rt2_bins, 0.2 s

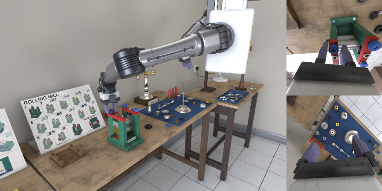R 326 -422 320, -31 -21 -93, -57 82 0, 94. L 533 322 201, 0 0 -100, -52 -86 0, 36. Base. Camera -94 1131 625, 44 -84 -32, -89 -46 -2

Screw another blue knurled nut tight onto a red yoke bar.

0 128 128 128 128 128 128 0 128 128 128 128 128 168 142 128 128 128
